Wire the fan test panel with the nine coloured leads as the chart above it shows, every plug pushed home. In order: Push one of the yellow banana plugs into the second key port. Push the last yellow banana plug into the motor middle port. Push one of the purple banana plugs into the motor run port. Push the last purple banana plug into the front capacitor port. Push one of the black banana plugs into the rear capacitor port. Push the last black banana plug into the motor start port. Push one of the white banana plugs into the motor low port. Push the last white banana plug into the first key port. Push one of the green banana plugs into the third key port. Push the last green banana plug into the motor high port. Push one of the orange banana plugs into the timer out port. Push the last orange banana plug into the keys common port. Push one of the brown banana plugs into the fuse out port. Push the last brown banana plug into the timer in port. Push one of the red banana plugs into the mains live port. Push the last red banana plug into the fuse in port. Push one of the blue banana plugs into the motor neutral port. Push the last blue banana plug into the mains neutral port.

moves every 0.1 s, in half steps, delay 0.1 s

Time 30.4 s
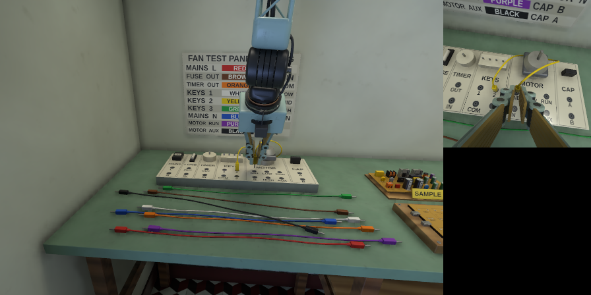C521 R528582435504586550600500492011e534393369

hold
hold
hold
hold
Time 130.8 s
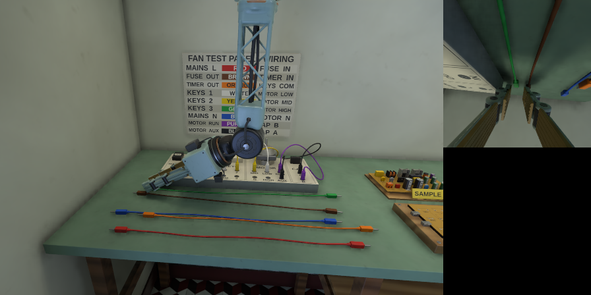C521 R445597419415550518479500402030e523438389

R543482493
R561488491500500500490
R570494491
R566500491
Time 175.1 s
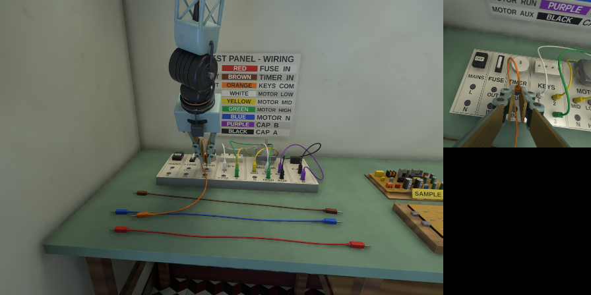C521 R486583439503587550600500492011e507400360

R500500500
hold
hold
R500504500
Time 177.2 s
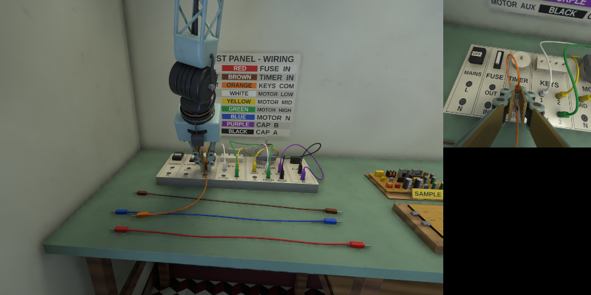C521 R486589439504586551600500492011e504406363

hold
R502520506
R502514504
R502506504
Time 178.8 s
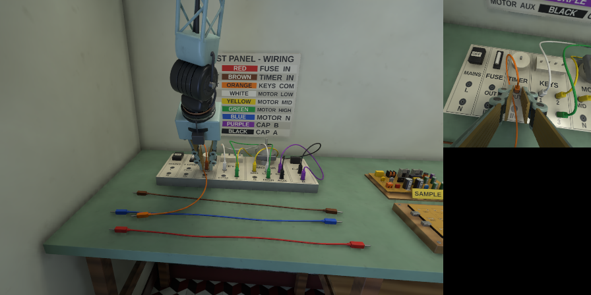C521 R486589439503587550600500493020e505405363

R498458475
R496436465
R496428460495504504500
R497434462489512516500
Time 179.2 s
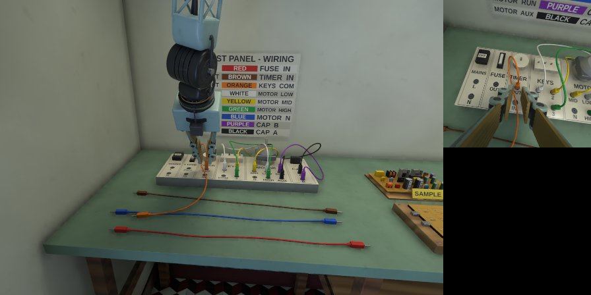C521 R485579433503587550600501493020e506397358

R499448468484518524500
R498456470480520528500
R495462467478520529500
R489472465478520529500
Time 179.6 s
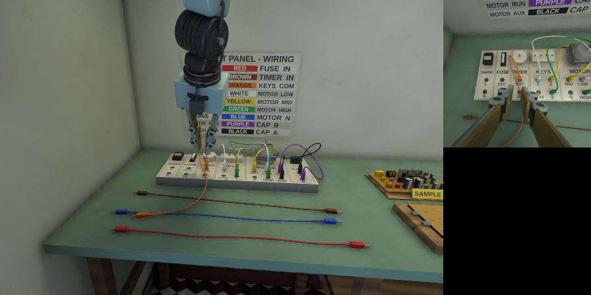C521 R484567426494591541597516480020e514384351

R489484459475518528500
R486494458475516528500
R484502459473516529500
R483508460472518527500
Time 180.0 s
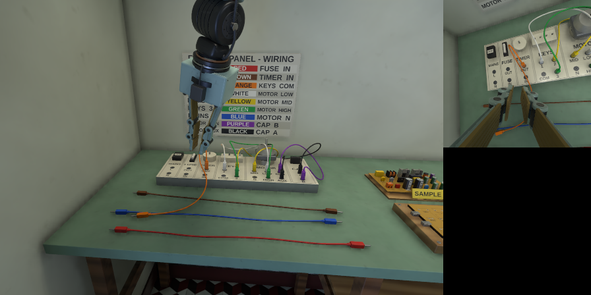C521 R482564418481594528589529464020e522378350

R485512461472518527500
R484514463472518527500
R483516466472518527500
R483518466472518527500
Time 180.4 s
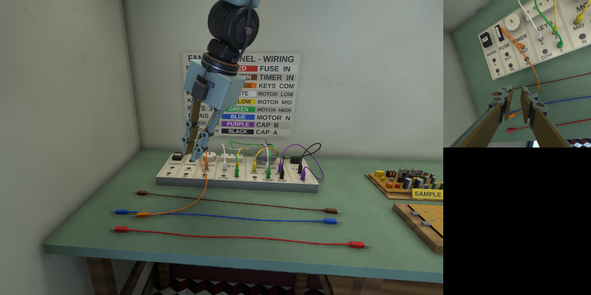C521 R478566410467593515577535447020e527379354

R484518468472516527500
R484516468472516527500
R487518469472518525500
R485520470472518525500
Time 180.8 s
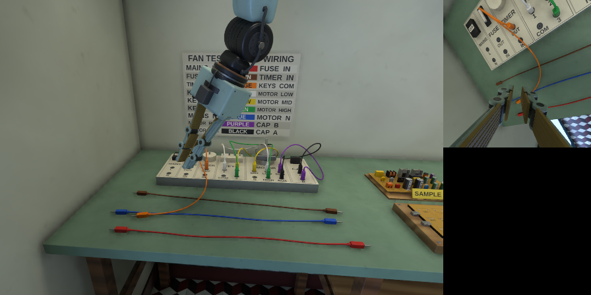C521 R475569403453588503563536431020e532384361

R486522471472518525500
R486524471472518525500
R486526473472518525500
R487528475472518525500
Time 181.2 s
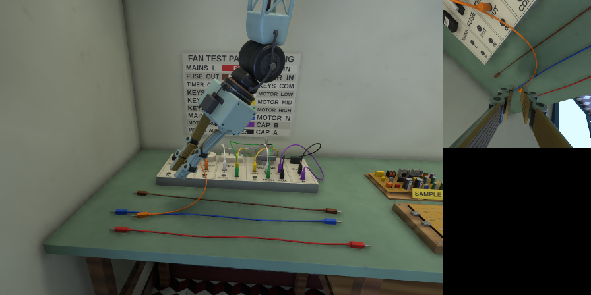C521 R472574397440579494548530417020e535392369

R486530478471518523500
R487534480471518523500
R490538482471518523500
R492542486472520525500
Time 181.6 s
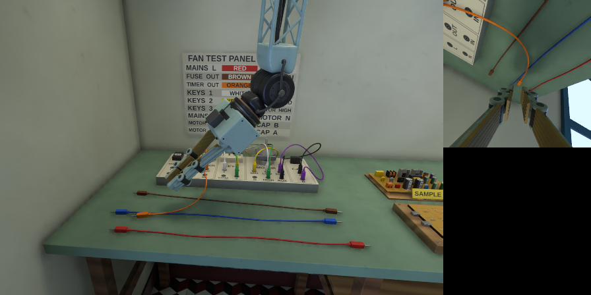C521 R469580392427568488532518407020e538405379

R492546491472520525500
R495550493473520523500
R496550495477516518500
R497542497488510512500
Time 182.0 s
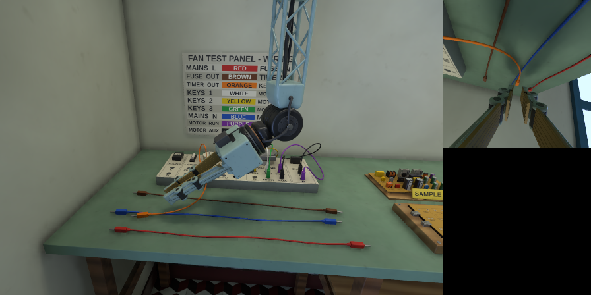C521 R468589390417554486518502402020e541424390

R498530501
hold
hold
hold
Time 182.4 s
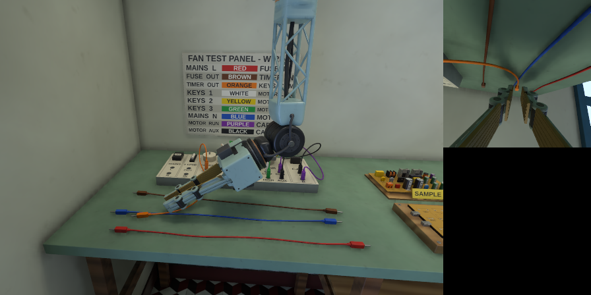C521 R467594390414550487515500401020e542435395

hold
R484500498
R467500495
R447502492
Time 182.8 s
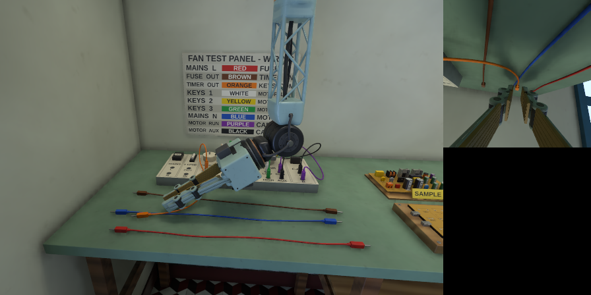C521 R466594390414550487515500401020e541434394

R440502491
R440508491500498500500
R449514492
R471518497
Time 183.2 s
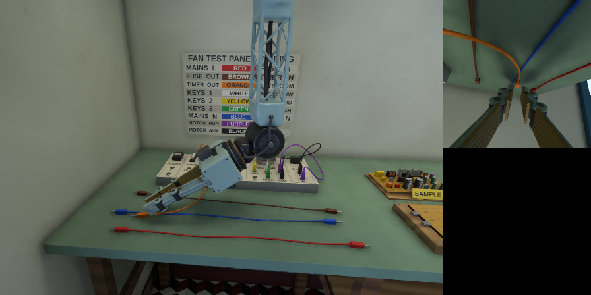C521 R453595388415550486516500401020e530435391

R490518498
R502514499
R502510499
hold
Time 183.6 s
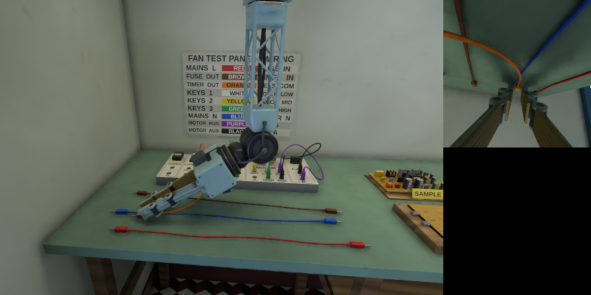C521 R451598387414550486516500401020e526439391

hold
R500504500499500498480
hold
hold
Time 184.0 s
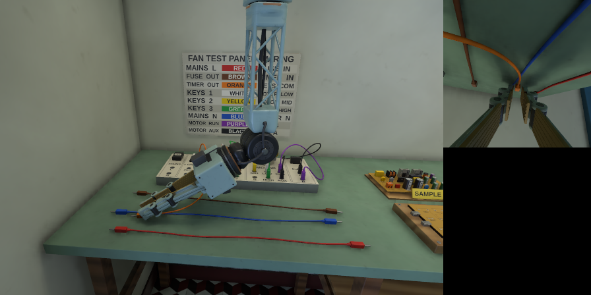C521 R451598388414550486516500401014e526439391

hold
hold
hold
R501486497
R506466498501500497500
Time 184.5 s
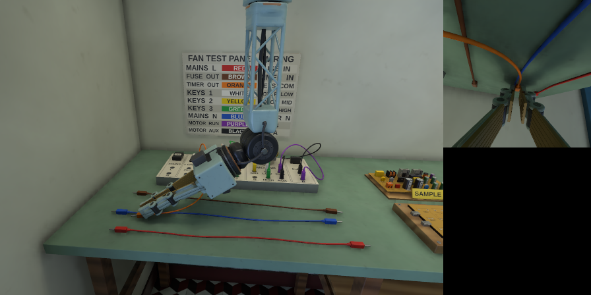C521 R451599388414550486516500401011e526439391

R518434501508498494500
R533412505514494492500
R545398509519492488500
R553398512522490486500
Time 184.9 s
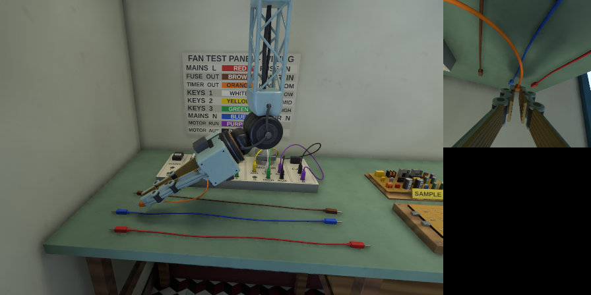C521 R454587388416553489516505401011e529425387

R551398522526490484500
R548398530529488486500
R538398538530486485500
R532398543532486484500
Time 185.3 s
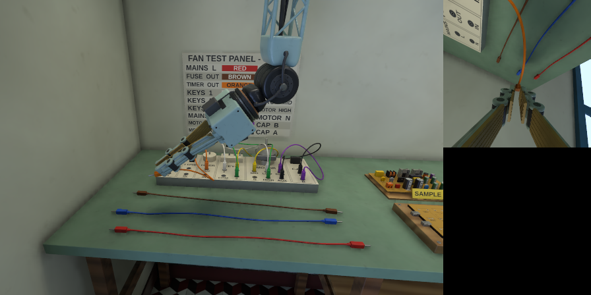C521 R465566392422562495524521405011e538398374

R526400545534488483500
R524402546536488482500
R524406546537488484500
R522406547536490482500
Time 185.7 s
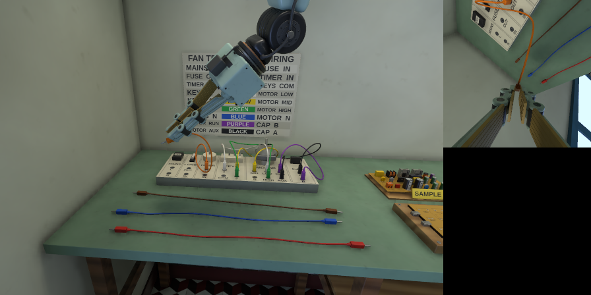C521 R471545401429571504535540415011e544376358

R522406547536490482500
R522408545538490482500
R524408546537490480500
R525410548535492481500
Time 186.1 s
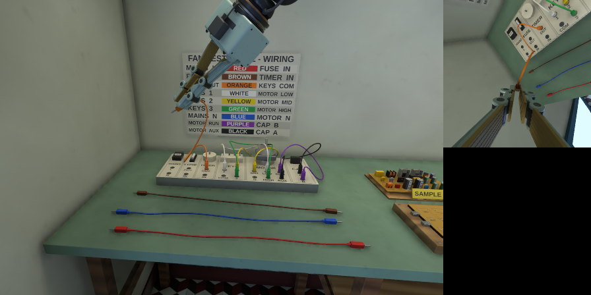C521 R475526410437576517547555431011e549360341

R528416560534494479500
R533426571534494479500
R539442586534496477500
R545458598533498475500
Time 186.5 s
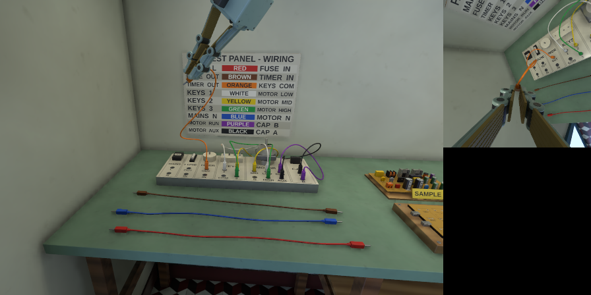C521 R481509422446578532559562448011e552350327

R546482607529498472500
R548502608527500471500
R546524607524500470500
R542542602521500469500
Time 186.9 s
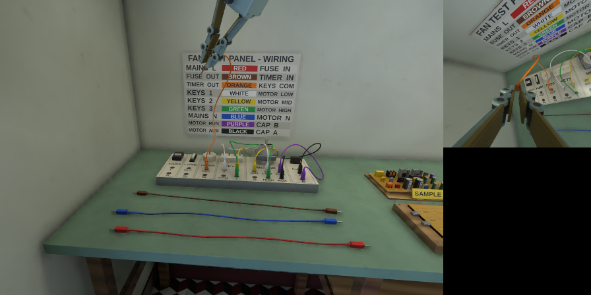C521 R491505442459579545572558462011e552351329

R536564589516498467500
R528580575512496467500
R521590565510496467500
R519602549507494466500
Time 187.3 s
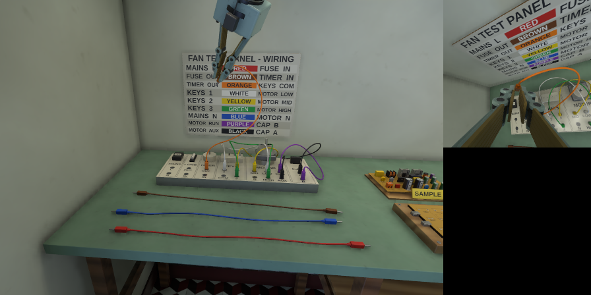C521 R499518460475581553584545471011e547361342

R512604523505492465500
R506598499504490468500
R511606434494488466500
R494562426497482468500
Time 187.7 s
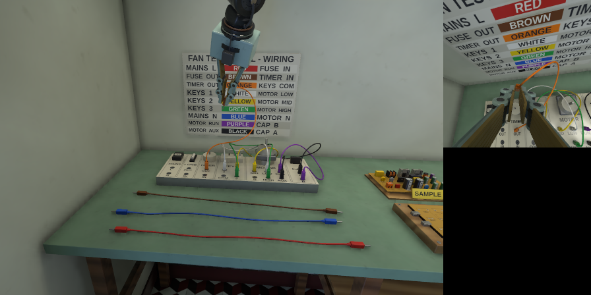C521 R503541464490584553594526477011e538375354

R498558394495484469500
R497552386494482470500
R495552387493488479500
R495550387493494488500
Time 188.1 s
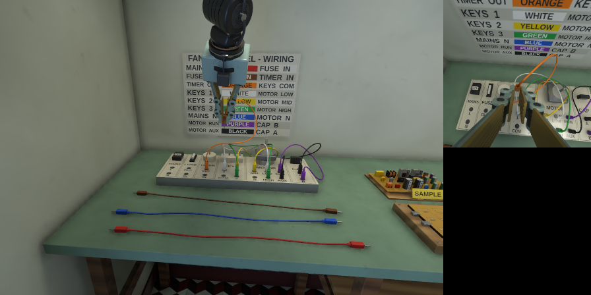C521 R501551447501585552599505490011e528376351

R496554389
R497562397
R497580427
R500594459
